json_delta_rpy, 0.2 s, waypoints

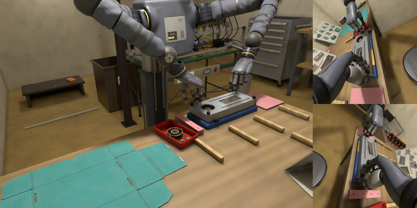R 409 -133 78, -1 -1 -100, 36 93 -1, 20, tips 15 29 124, 24 64 125, 6 65 125, -10 40 66, -22 39 60. L 416 122 78, 0 0 -100, -30 95 0, 20, tips 15 -29 125, 23 -64 125, 7 -64 125, -10 -40 66, -22 -39 59. Base. Camera 1061 -686 468, -78 46 -43, 53 85 -4

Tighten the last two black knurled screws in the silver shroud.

{"right": {"position": {"x": 0.0, "y": 0.8, "z": -0.3}, "rotation": {"roll": 0.1, "pitch": 0.0, "yaw": 8.0}, "thumb": {"thumb_x": 0.0, "thumb_y": 0.2, "thumb_z": -0.2}, "index": {"index_x": 0.0, "index_y": -0.1, "index_z": 0.0}, "middle": {"middle_x": 0.0, "middle_y": 0.4, "middle_z": -0.2}, "ring": {"ring_x": -0.1, "ring_y": 0.1, "ring_z": -0.7}, "little": {"little_x": 0.3, "little_y": 0.0, "little_z": 0.2}}, "left": {"position": {"x": -0.4, "y": 0.8, "z": -0.3}, "rotation": {"roll": 0.0, "pitch": 0.3, "yaw": 7.5}, "thumb": {"thumb_x": 0.1, "thumb_y": 0.2, "thumb_z": 0.0}, "index": {"index_x": 0.0, "index_y": 0.1, "index_z": 0.0}, "middle": {"middle_x": 0.0, "middle_y": -0.1, "middle_z": 0.0}, "ring": {"ring_x": 0.0, "ring_y": 0.1, "ring_z": 0.0}, "little": {"little_x": 0.2, "little_y": 0.0, "little_z": 0.1}}}
